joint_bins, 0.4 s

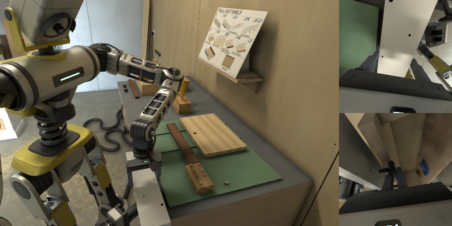R joints 43 35 -114 77 51 51 87, 354 -27 792, 36 93 0, 0 0 -100, 11. L joints 76 18 -103 106 72 -77 40, 345 15 865, 1 0 -100, -78 -62 -1, 84. Torso joints 464. Base. Camera 615 -460 1431, -32 82 -48, 93 37 2

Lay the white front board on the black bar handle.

128 128 128 128 128 128 128 0 120 125 123 121 119 134 128 172 128 128 128 128
